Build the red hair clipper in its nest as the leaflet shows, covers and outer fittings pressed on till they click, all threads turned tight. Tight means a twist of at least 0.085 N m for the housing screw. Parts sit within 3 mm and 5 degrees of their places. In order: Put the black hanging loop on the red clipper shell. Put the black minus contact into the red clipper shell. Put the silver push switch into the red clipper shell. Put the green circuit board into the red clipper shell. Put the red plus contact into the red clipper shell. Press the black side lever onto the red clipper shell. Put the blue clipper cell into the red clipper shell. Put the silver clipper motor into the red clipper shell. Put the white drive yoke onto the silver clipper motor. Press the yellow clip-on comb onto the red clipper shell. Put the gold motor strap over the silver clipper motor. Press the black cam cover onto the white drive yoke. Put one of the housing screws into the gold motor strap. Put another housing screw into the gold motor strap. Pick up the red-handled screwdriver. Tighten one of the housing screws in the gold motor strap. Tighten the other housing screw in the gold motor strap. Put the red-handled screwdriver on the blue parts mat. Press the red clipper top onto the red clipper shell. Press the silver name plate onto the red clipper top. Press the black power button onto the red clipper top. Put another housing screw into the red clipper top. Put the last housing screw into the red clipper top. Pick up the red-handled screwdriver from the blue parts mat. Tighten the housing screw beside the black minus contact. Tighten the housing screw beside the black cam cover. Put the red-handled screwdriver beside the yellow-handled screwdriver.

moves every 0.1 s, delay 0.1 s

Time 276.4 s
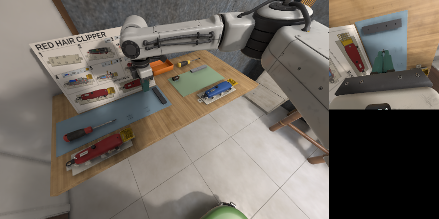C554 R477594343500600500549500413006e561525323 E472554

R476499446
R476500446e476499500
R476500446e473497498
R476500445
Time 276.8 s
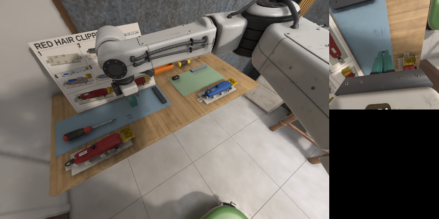C554 R465595317500600500549500413006e549526323 E472554

R477501446
R477498449
R480504454
R487511470e477505495
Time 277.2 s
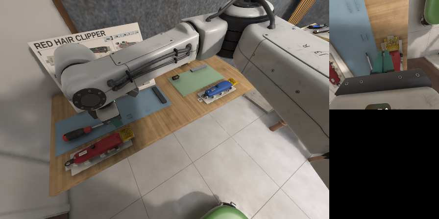C554 R457593297500600500549500413006e539525321 E472554

R494517486
R498512496
R500505499
hold
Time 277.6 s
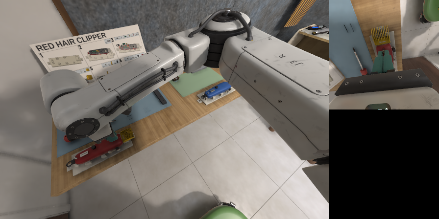C554 R453600289500600500549500413006e533530320 E472554

hold
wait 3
R500501500501500500500
R500501500502499500500
R501502499
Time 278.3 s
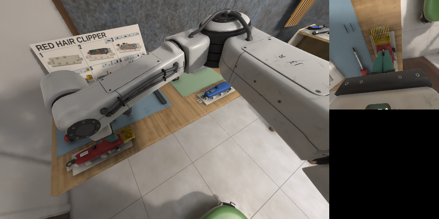C554 R453600289500600501549501413006e533530320 E472554

R501502499
R500504500
R500504500
R500503500
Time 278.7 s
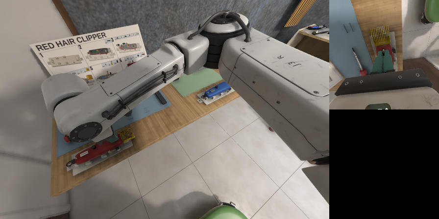C554 R453602289500600501550501413006e532530320 E472554

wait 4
R500499500
hold
hold
R500499500500500500510
R500499500500500500508
hold
hold
hold
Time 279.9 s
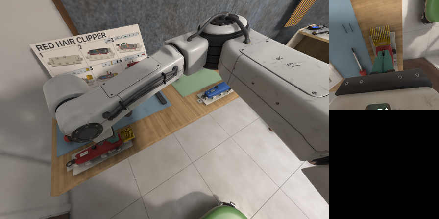C554 R453602289500600501550501413006e532531320 E472554

hold
hold
hold
R496490500
R490482501500500500532
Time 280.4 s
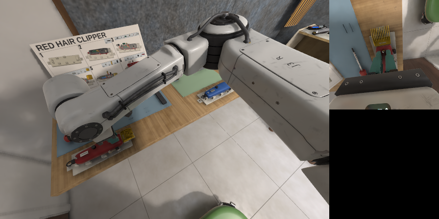C554 R453602289500600501550501413014e532531320 E472554

R473485502
R456494504500501500500e462498487
R447499505e455500482
R445499506500501500500e454501479
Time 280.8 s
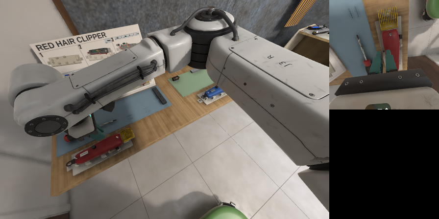C554 R439597290500600501549501413017e523528317 E472554

R445499506e454502475
R446500506
R449502506500501501500
R456505505
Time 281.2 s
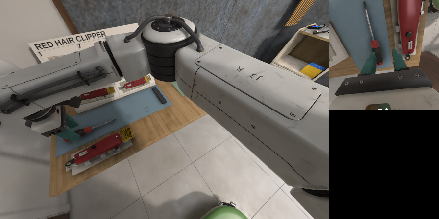C554 R416596293501600501549500413046e503529306 E472554

R471512503500500500500
R486516502
R496512501500500501500
hold
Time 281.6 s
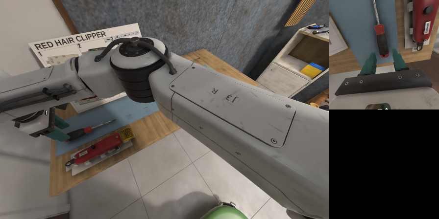C554 R406601294501600500548500412046e491533295 E472554

hold
hold
hold
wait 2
R500507501e499500499
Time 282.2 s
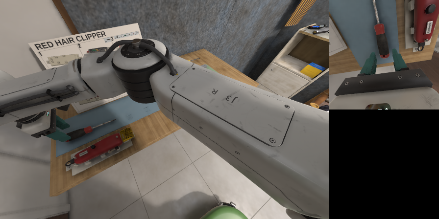C554 R406601294500600500548500412046e491534296 E472554

R500514501
R500518501
R500518500
R501516500
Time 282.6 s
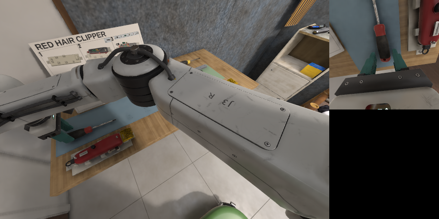C554 R405607294500600500548500412046e491536295 E472554

R500511500
R500507500500501500500
hold
R500501499
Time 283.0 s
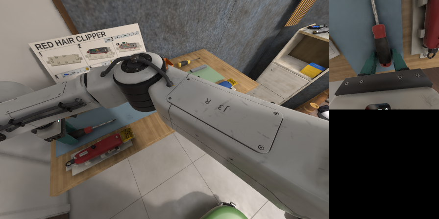C554 R405612294500600500547500412046e490539294 E472554

hold
R500500500500500500460
R501499500500500500460
R501499500500500500460
R500499500500500500460
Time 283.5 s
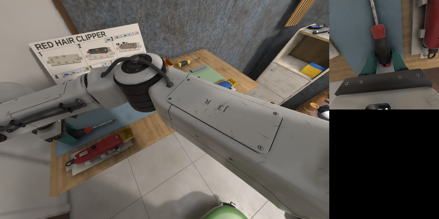C554 R406612294500600500547500412035e490539294 E472554

R500499500500500500465
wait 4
R500500500
hold
hold
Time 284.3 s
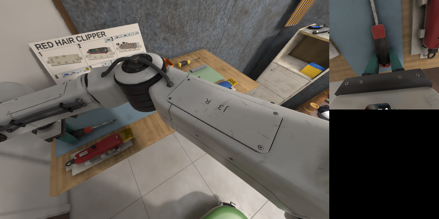C554 R406612294500600500547500412033e490539294 E472554

R500486500
R500472500500500501500e504483506
R500458499500503505500e512476514
R500451498498508510500e523476522
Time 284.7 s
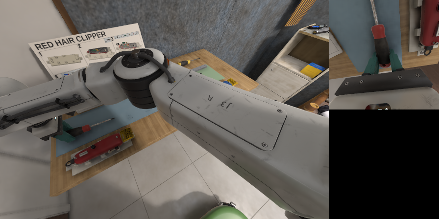C554 R405606294499600500547500412033e491536295 E472554

R499444498494516521500e541480535
R499441497492523530500
R500443498492526535500
R500447498494526536500
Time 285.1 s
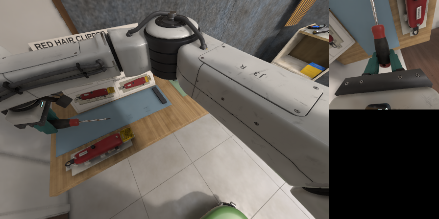C554 R405584293471596498526505404033e507528309 E472554

R500454499497525535500
R500459500500523534500
R501471501503519533500
R502481501505515532500
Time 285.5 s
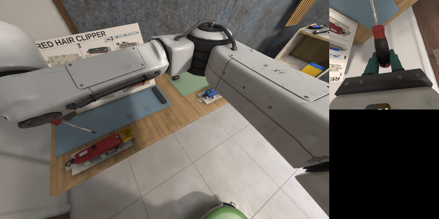C554 R405563293429569512487504401033e526536317 E472554

R503489501506513531500
R504496501508511530500
R504502500510509529500
R504509499508506523500
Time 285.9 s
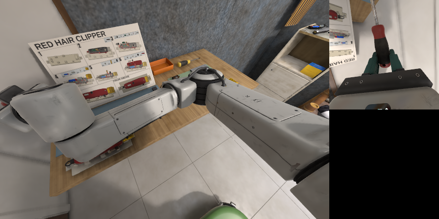C554 R407557294410530532466501406033e531563312 E472554

R503519499505504513500e511541476
R501519499503502505500e507521486
hold
R499503500500500500500
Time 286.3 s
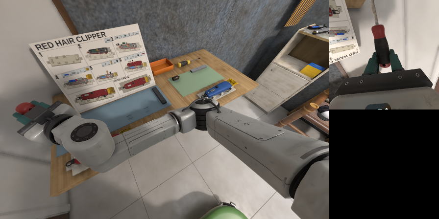C554 R408563293408506540460500408033e535582302 E472554

hold
hold
hold
R500506499500500500505
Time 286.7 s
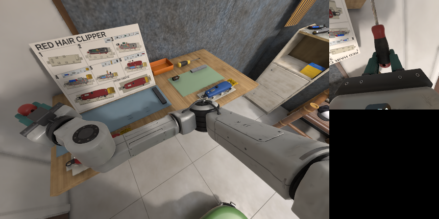C554 R408564293408506540460500408033e535583302 E472554

R500511499
R501512500
R501509500
R500507500
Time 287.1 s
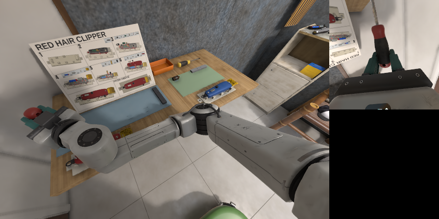C554 R408568293408506540460500408033e536585300 E472554

R500506500500500499500
R500504501498500495500
R500505501496500490500e495482513
R501507500493500484500e490470519
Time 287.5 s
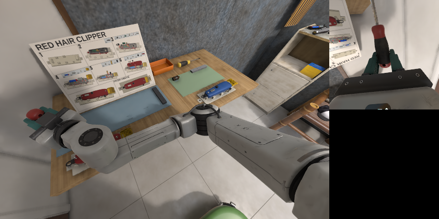C554 R408569293409509539461500408033e537586300 E472554

R501508500492500479500
R501508500491500477500
R502509499491500476505
R503509499491500476500
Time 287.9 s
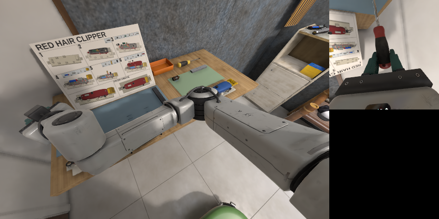C554 R408570294415537536461499408033e532573308 E472554

R503509498492500476500
R503509498492500476500e479462507
R503509498491500476500e479464504
R504509499491500477505e477468500
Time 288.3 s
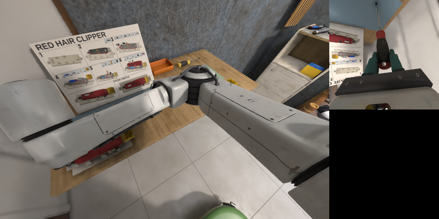C554 R409572293431566529461500408032e524557312 E472554

R504509499491500477500e476471497
R505509498491500476500
R505508497491500476505
R505508497491500476500
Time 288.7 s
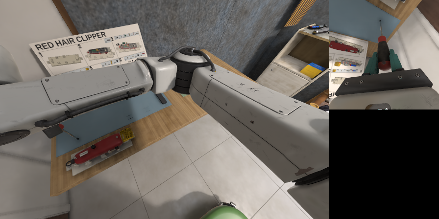C554 R410573293458589517461499408032e513542311 E472554

R505508498491500477500
R505509498491500477500
R505509497491500477500
R505508497493500480500
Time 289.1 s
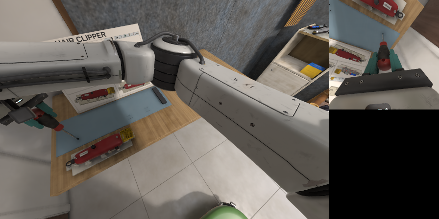C554 R411574292483598507460499408032e504537306 E472554

R504508498495500486500
R504508499497500492500
hold
hold
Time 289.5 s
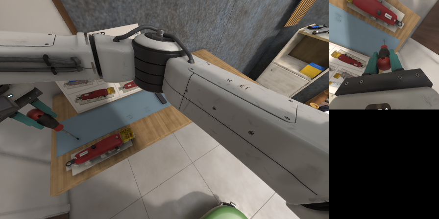C554 R412574292498600501460500408032e497533301 E472554

hold
R501504499499499498490
R501500500
R501495500500500498500e498489499
R501489499
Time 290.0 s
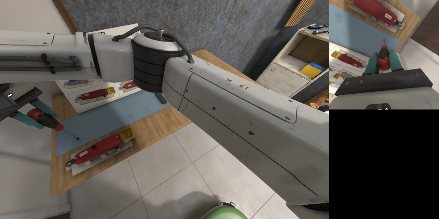C554 R412574292499600500461500408031e497532301 E472554

R500484499
R500485499
R500490500e502484501
hold
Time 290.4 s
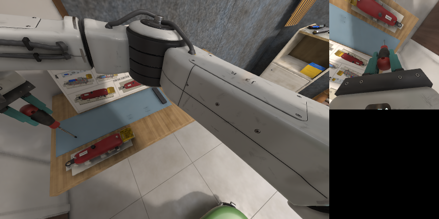C554 R412568292500600501460500408031e496527300 E472554

R500499500
hold
hold
hold
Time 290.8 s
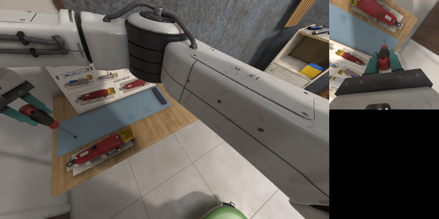C554 R412569292500600501460500408031e496525301 E472554

hold
R500487500
R500475500500498500500e498479497
R502472497500487500500e501473498
R504477495500475500500e504481500
